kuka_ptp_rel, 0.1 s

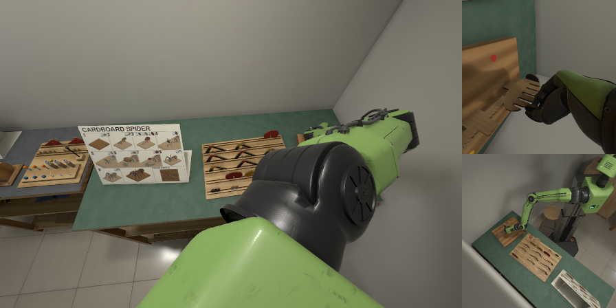R joints -51 63 72 -57 65, 32 -748 155, -69 -50 -51, 63 -77 -11, 2, tips 15 36 124, 23 55 125, 7 52 125, -10 43 56. Torso joints 890. Base. Head -52 58. Camera 92 -55 831, 33 -42 -85, -79 -62 0

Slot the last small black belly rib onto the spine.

PTP_REL {A1 -0.51, A2 0.39, A3 0.27, A4 -0.05, A5 0.54}
GRIP(0.0)
SET_torso({t1 -6.7})
